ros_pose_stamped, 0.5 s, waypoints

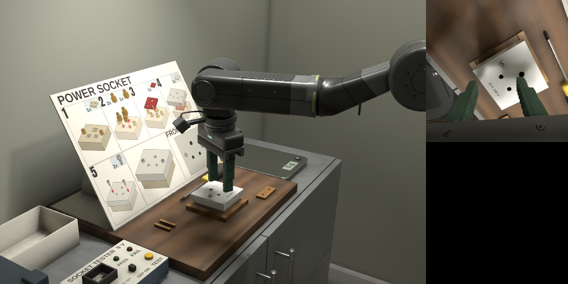R 647 290 102, 0 -3 -100, 99 -13 0, 50. Camera -58 892 550, 72 -59 -36, -63 -78 1
pose: {position: {x: 0.6466, y: 0.2898, z: 0.1019}, orientation: {x: 0.753, y: 0.658, z: -0.011, w: 0.011}}
gripper: {position: 0.0500}

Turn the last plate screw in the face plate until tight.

pose: {position: {x: 0.6262, y: 0.2629, z: 0.1193}, orientation: {x: 0.363, y: 0.929, z: -0.029, w: 0.070}}
